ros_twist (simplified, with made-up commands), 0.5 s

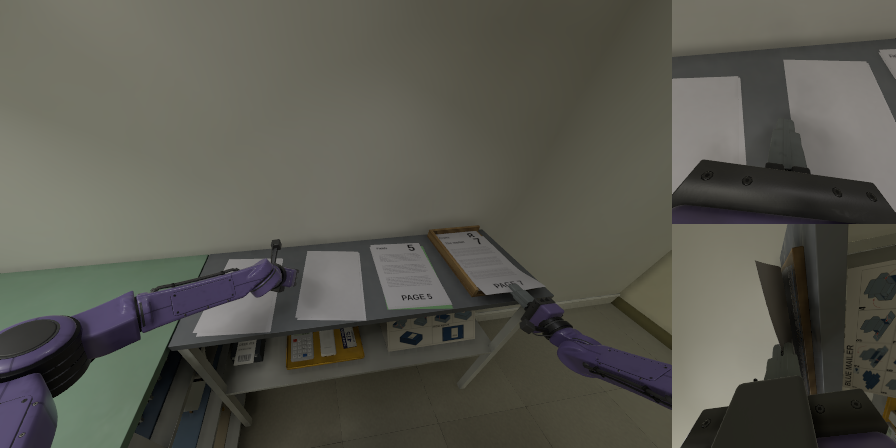R 506 -651 911, 100 -1 -7, -7 0 -100, 2. L 658 58 932, 65 -27 -71, -39 -92 0, 0. Base. Camera 136 -13 1510, 80 -12 -59, -15 -99 0

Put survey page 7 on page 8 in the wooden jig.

right_twist: {linear: {x: 0.058, y: 0.016, z: 0.000}, angular: {x: 0.00, y: 0.00, z: 0.00}}
right_gripper: {position: 0.000}
left_twist: {linear: {x: 0.000, y: 0.000, z: 0.000}, angular: {x: 0.00, y: 0.00, z: 0.00}}
left_gripper: {position: 0.000}
cmd_vel: {linear: {x: 0.000, y: 0.000}, angular: {z: 0.000}}
